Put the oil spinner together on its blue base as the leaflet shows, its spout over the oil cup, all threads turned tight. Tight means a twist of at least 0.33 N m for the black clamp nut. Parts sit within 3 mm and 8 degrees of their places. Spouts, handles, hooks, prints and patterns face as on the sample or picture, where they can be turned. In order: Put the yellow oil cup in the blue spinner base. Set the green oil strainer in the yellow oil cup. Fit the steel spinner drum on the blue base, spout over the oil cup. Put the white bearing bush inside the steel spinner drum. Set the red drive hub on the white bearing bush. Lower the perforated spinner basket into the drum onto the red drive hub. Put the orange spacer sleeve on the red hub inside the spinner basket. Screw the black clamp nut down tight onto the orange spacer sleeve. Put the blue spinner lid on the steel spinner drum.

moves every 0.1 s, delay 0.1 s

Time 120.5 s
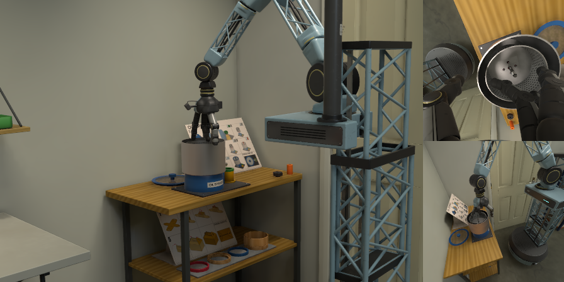C509 R495589815501600500463500593054t500425676i530598676m500502672r470597676e564431783

R500497500
hold
hold
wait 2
R503500502t500513500i500489502m500530505r500490502
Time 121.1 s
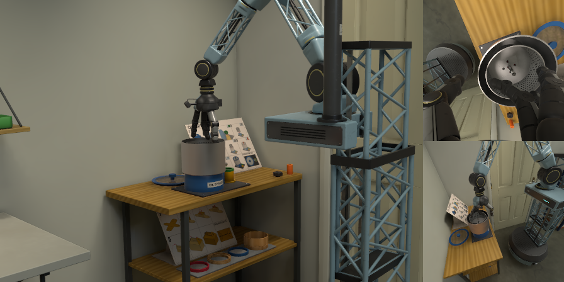C509 R495588815501600499463501593054t500425676i530598676m500502672r470597676e564431783

R507499505t500517500i500486502r500487502
R513495509t500519500i500485502r500485502
R518489512t500516500i500489500
R523482514500499500500t500514500i500490500m500504501r500492500e524491498
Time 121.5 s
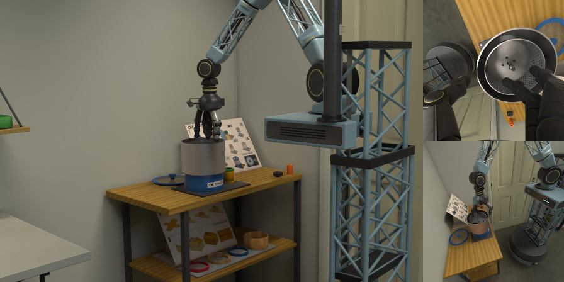C509 R499586818501600499463501593065t500443676i530581678m500531677r470581678e568430783

R529479517i500490500r500492500
R536484524500498499500t500502500i500490500r500490500
R540492530t500499500i500489500r500489500
R542502534499498499500t500499500i500489500r500488500
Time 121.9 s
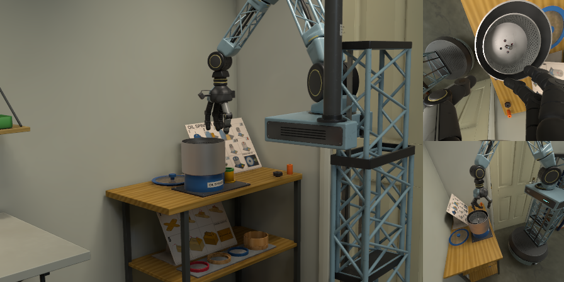C509 R513580827501600500461501592060t500450676i530568678m500533678r470570678e579426782

R542508536499497499500t500503500i500489500r500488500
R542512537500496498500t500507500i500489500r500488500e521509520
R541514536500496498500t500511500i500488500r500489500
R540516536500496499500t500512500i500488500r500488500
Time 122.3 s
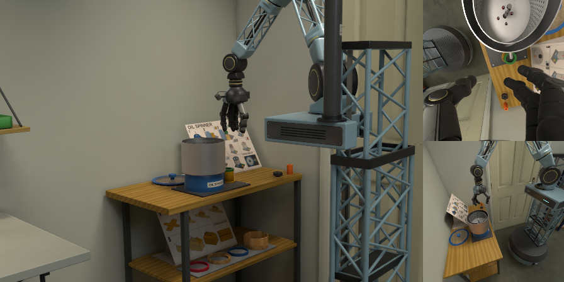C509 R530584842503600499456502590055t500454676i530555678m500533678r470556678e588430790

R540517536500496499500t500511500i500488500r500488500
R539518536501496498500t500505500i500488500r500488500
R539518536501496498500t500505500i500488500r500488500
R539519536500496499500i500488500r500488500e520518522
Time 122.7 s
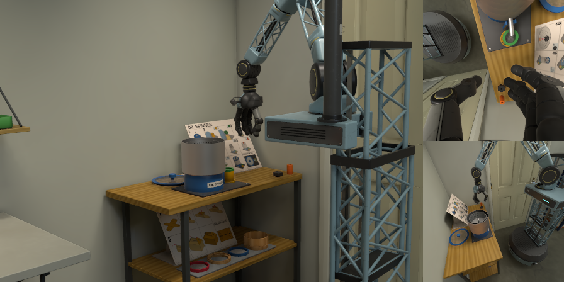C509 R547591857504600499451503587046t500463676i530541678m500533678r470543678e595436798

R539520536500496499500i500499500m500499500r500499500e522520523
R539521536501496499500t500509498i500498499m500496499r500498499e521521522
R538521535501496499500t500501500i500498500m500499500r500498500
R538521535501497499500i500495500r500495500
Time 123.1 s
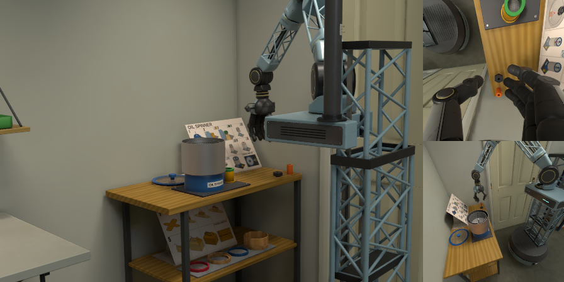C509 R563600872505600499446504584038t500469675i530537678m500531678r470538678e605445807

R538522536501498499500m500502500
R537524535501498499500r500496500
R536525534e520529520
R536528533t500499500
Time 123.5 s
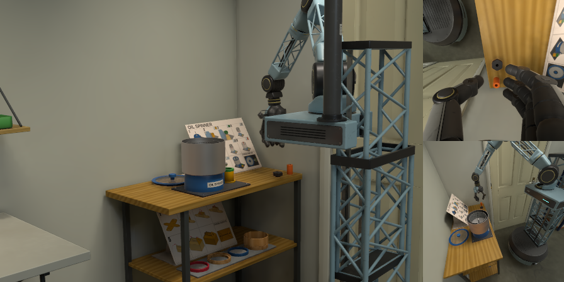C509 R579610886506600499444505583042t500467676i530533678m500532678r470533678e612456816

R535530531
R528530525
R521528519501499500500
R512523511
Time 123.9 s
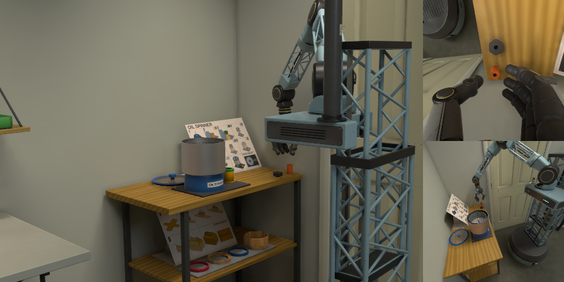C509 R591622897506600499443505582043t500466676i530533678m500532678r470532678e619469823

R505518505
R500510501
R499505499
R500502499
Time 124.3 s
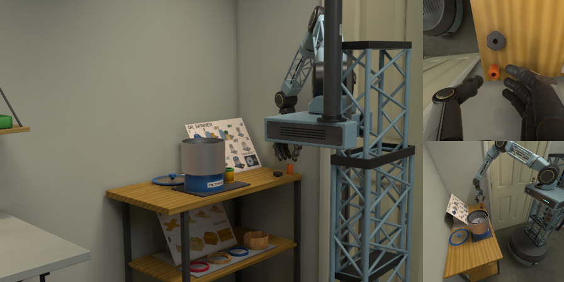C509 R592627898506600499443504582043t500466676i530533678m500532678r470532678e619472825

hold
hold
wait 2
R500502500
R500505500
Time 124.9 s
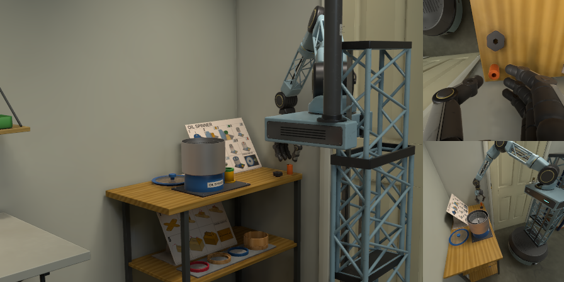C509 R592628898506600500443504582043t500466676i530533678m500532678r470532678e618473825

R500510500
R500514500
R500516500
R499516500
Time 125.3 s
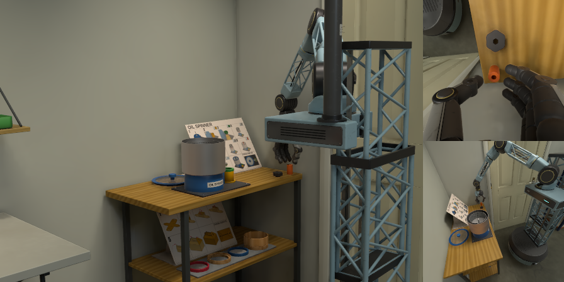C509 R593632898506600499443504582043t500466676i530533678m500532678r470532678e618476827

R499511500
R500506500
hold
R500500500
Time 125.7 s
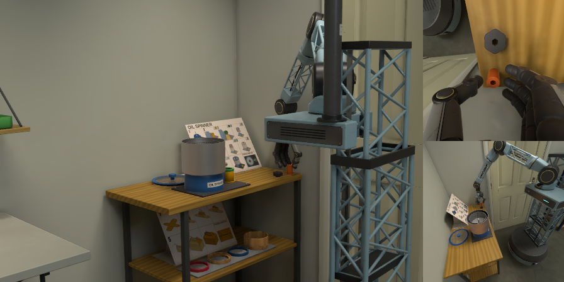C509 R592636898506600499443504582043t500466676i530533678m500532678r470532678e617478828

hold
R500500500
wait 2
Rt500504500i500496500m500497500r500497500
R499501500t500508500i500493500m500493500r500493500
